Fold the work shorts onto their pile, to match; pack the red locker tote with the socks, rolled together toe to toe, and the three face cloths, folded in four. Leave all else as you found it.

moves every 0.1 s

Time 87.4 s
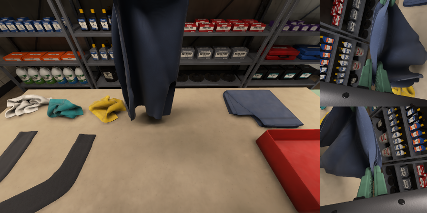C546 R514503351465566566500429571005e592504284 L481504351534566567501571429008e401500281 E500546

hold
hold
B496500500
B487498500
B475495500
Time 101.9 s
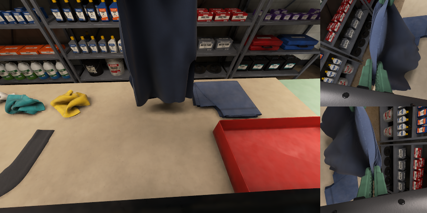C549 R516492354481576562480435573005e581494286 L483501352547560565519565426008e400504281 E497549

B500490500
B501487500
B501483500
B501480500
B501477500
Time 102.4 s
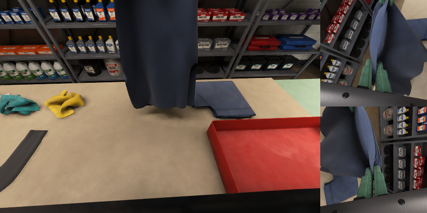C549 R516492354481576562480435574005e581493286 L484501352547560565519565426008e400504280 E497549

B501474500
B501471500
B501469501
B501467501
B501465500
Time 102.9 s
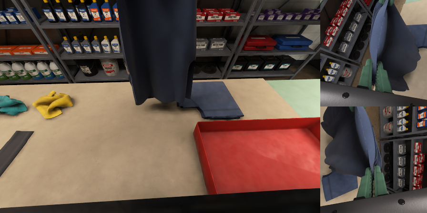C549 R516492354481576562481435574005e579493286 L483501352547560565519565426008e398504280 E497549

B501463500
B501462500
B501462500
B501461500
B501461501
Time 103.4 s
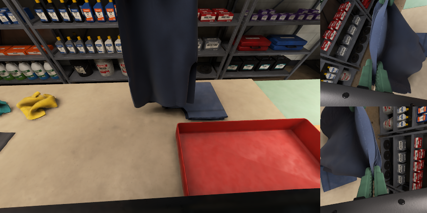C549 R516492354481576562481435574005e578493286 L483501352547560565519565426008e398504280 E497549

B501461501
B501461500
B501462500
B501463500
B501464500
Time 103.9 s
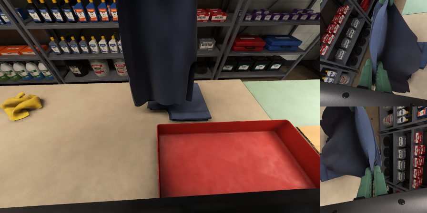C549 R516492354481576562481435574005e578493286 L483501352547560565519565426008e398504280 E497549

B501466500
B501469500
B501471500
B501474501
B501477501
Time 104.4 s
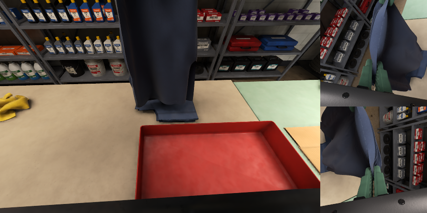C549 R516492354481576562481435574005e579493286 L483501352547560565519565426008e398504280 E497549

B501480500
B500483500
B500486500
R499499499 B500489500
B501493500
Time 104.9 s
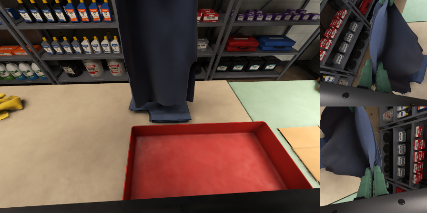C549 R516492354481576562481435573005e580493286 L483501352547560565519565426008e399504280 E497549

hold
hold
hold
hold
hold
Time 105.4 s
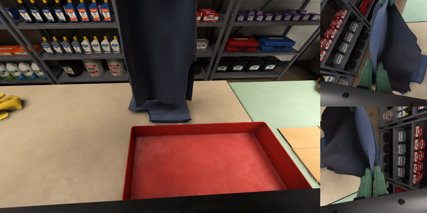C549 R516492354481576562480435574005e580493286 L483501352547560565519565426008e400504280 E497549

hold
hold
hold
hold
hold
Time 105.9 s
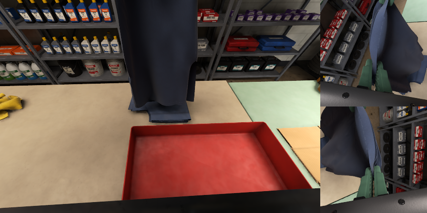C549 R516492354481576562481435573005e580493286 L483501352547560565519565426008e400504280 E497549

E501499
E504488
E510472
E513462
E511468
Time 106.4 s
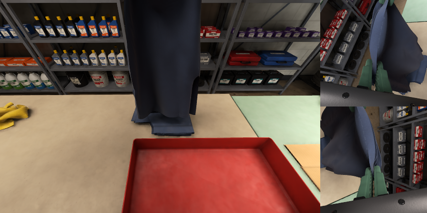C543 R521494352483576563483435574005e582496281 L488503352550560563516565426008e402506283 E499543

hold
hold
hold
hold
hold
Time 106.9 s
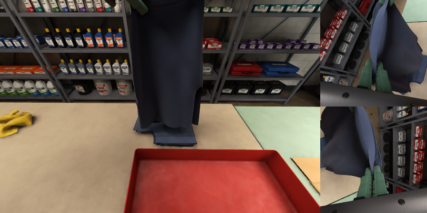C540 R523495351484576563485435574005e583497280 L490504351551560562515565425008e402507284 E500540

hold
hold
hold
R496500494500501500500 L496500497500501500500
R492500488500502500500 L492500493500502500500
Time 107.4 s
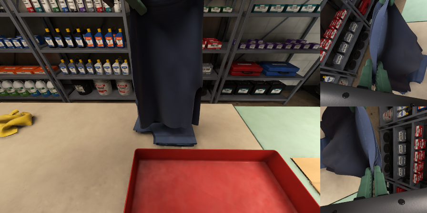C540 R522496350485576563485435575005e583496280 L490504351551560562515565425008e402508283 E500540

R487499483500504499500 L487499490500504500500
R484500480500505499500 L484499488500505500500
R483501479500506500500 L484500489500506500500
R484501481500507500500 L485501491500507500500
R487500484500507500500 L487501494500507500500
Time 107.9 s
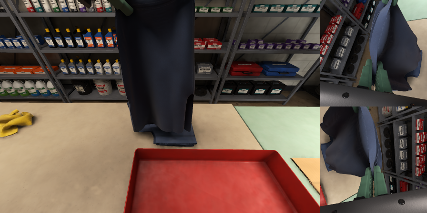C540 R514496341491576564493435576005e579493278 L482504346557560557507565424008e394511281 E500540

R489500488500507500500 L489501495501507500500
R492501492500507500500 L492501497500507500500
R495502496500507500500 L495502499500507500500
R498506502501504500500 L498505504501505500500
R501510507502502499500 L500511508502502499500
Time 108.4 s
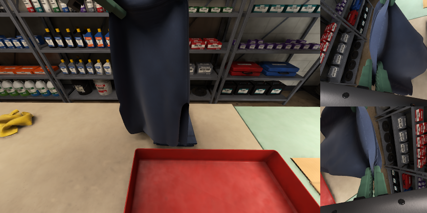C540 R510497337498576565501435576005e575491277 L478506345563559550498565424008e391515281 E500540

R504516511 L503516513
R504519514502500500500 L504519515502500500500
R504519515502500500500 L505519516502500500500
R504517515502500499500 L504517516502500499500
R504515515502500499500 L504515515502500499500
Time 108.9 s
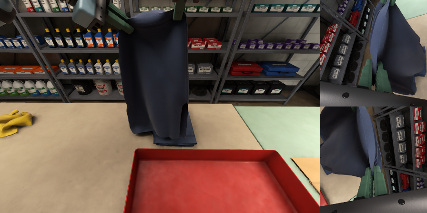C540 R512507345500573568501432573005e577496281 L481516353564557551499568427008e391521284 E500540

R504514515502500500500 L504514516502499500500
R504514516502500500500 L504513516502499500500
R505514516502500500500 L504514516502499499500
R504514516502499500500 L503514516502499499500e503506504
R503513516502499500500 L503513516502499500500e505502504
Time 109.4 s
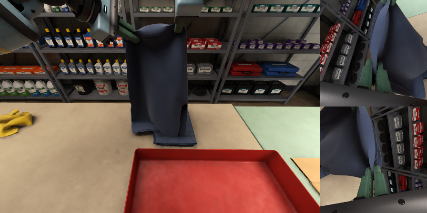C540 R515515354499571570500430571005e580501284 L483524362564555554500570429008e393525287 E500540

R504513516502499500500 L503512516502499501500e506503505
R505513516502499500500 L504513515
R505511514502499500500 L503510513501499500500
R503508512 L503507511502499500500
R502506508501499500500 L501506508
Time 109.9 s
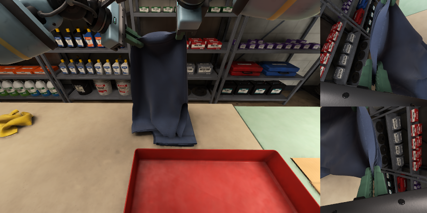C540 R517521362498570572499428570005e581505286 L485529369563554556500572431008e397527289 E500540

R501505506 L501504505501499500500
R501503503501500500500 L501502503
L500500501
hold
hold
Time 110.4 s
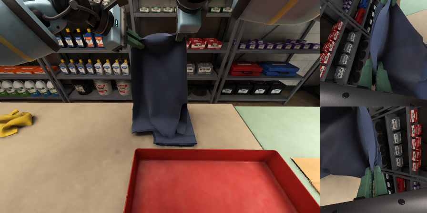C540 R517522363498569572499428569005e582506287 L485530370562554557501573431008e397528290 E500540

hold
hold
hold
hold
hold
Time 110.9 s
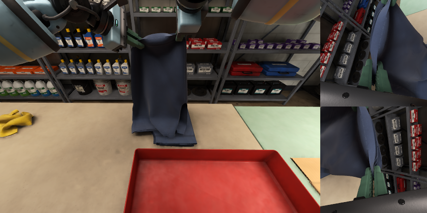C540 R517522363498569572499428569005e582506287 L485530370562554557501573431008e397528290 E500540

hold
hold
R501500503501500500500 L501500503
R503500507 L502501506501499500500
R505502511502499500500 L504502510502499500500
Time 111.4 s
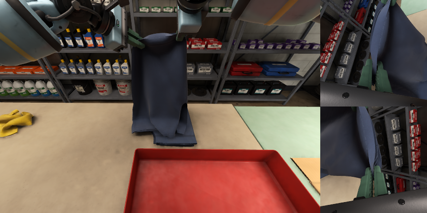C540 R518522364497569573499427569005e582507287 L485530372562553558501573431008e398528290 E500540

R506503513503498500500 L506502512502499500500
R507503516 L507503515502498500500
R508503518503499500500 L507503516503498500500
R507504518503498500500 L507504517503498500500
R508505518503498500500 L507504517503498500500
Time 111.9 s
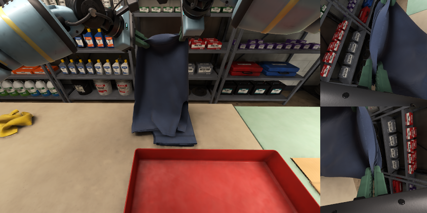C540 R522524373495565575496424565005e583510288 L489532380560551562503576435008e404529293 E500540

R508505518503498501500 L507503516503498500500
R508504517503498501500 L507504516503498500500
R507504517503499500500 L507504516502498500500
R507505517503499500500 L507505516502498501500
R507506517503498501500 L507505516502498501500
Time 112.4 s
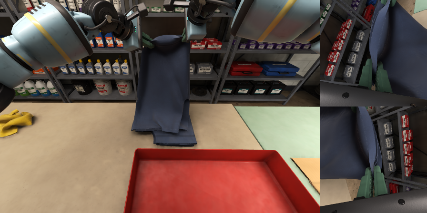C540 R526527383492562578495421562005e584514290 L493535389557549566504579438008e412530296 E500540

R508507517503498501500 L507506516503498500500
R508507517503499501500 L507506516503499500500
R508506516503499500500 L507506515502499501500
R507506514502499500500 L506504513502498501500
R506505511502499500500 L505504511502498500500
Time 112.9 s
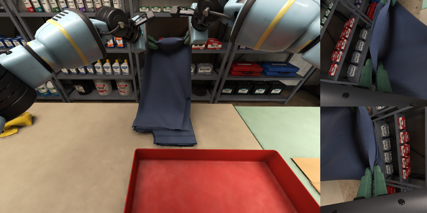C540 R530531391489559580495419559005e584519292 L497538397555547569505581441008e421532299 E500540

R504504508502499501500 L503503508502499500500
R503503506 L502502506
hold
hold
hold
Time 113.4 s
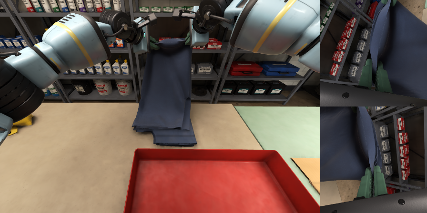C540 R531532393488558581495418558005e585520292 L498539399555546570505582442008e424533299 E500540

hold
hold
hold
hold
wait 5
R502502503 L501502502
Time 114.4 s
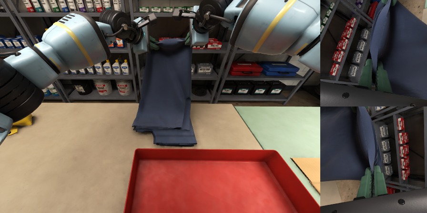C540 R531532393488558581495418558005e585520292 L498539399555546570505582442008e424533299 E500540

R503506505501499501500 L503505504500499501500
R505510507501499502500 L505508506500498502500
R508512509501498502500 L507510507501498503500
R508515510501498502500 L508512508501498503500
R508517510501498503500e506509501 L508514508501497503500
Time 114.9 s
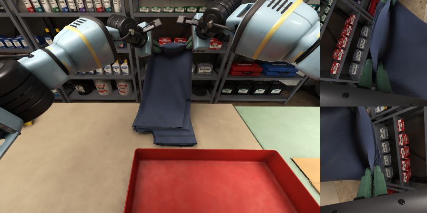C540 R534538397484557581496418557005e587525293 L501543402551547572504582443008e430534300 E500540

R508518510500498503500 L507514507501497503500
R508518509500497503500 L506515505500498503500
R506519506501497503500 L505515503500497503500
R506520505501498503500 L505516501500497503500
R505521504500498503500 L504517500500497503500
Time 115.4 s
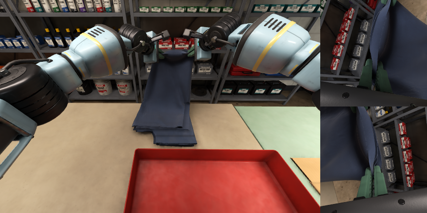C540 R537548401478555580498417556005e590531293 L504551404545550574502583444008e436535301 E500540

R505522504500497503500 L503518500500498503500
R505523504500497504500 L504518500500498503500
R504523503500498504500 L504518499499497503500
R504522501500498503500 L504518498499497503500
R504520500499498503500 L503517498499497504500
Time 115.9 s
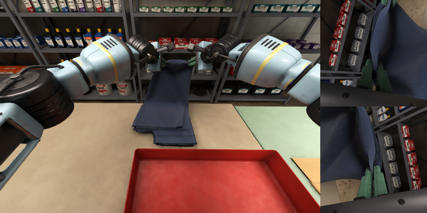C540 R540560403470554579500418557005e593539293 L506561404538553576500582443008e438538301 E500540

R504518497498498502500 L503516496
R503516493497499501500 L503515493497499501500
R501515487497500501500 L501515487496500500500
R500514482496500500500 L500513482496500500500
R499513479496500500500 L499513478496500500500
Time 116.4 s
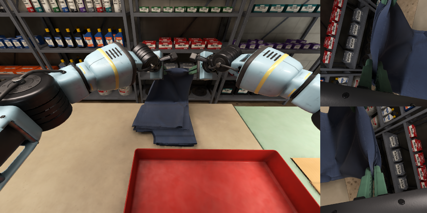C540 R541569399468557576502420560005e598543291 L507569400536557574499580439008e435540301 E500540

R499512477496500500500 L499512476496500500500
R499513476496500500500 L498512476496500500500e482496499
R499513477496500500500 L498513477496500501500
R499514479495500500500 L499514479495500501500
R500515480495500500500 L499515481495500500500
